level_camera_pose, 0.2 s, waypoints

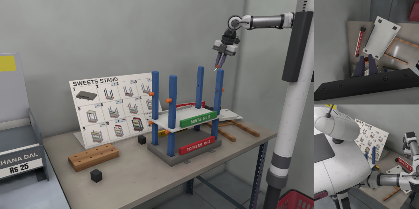R 331 152 1172, -20 96 22, 77 29 -57, 12. Base. Camera 457, 0 31 95, 100 -1 0
R583538543480596522577529443012 B500500500

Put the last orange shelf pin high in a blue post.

R576531533470595507570527434000
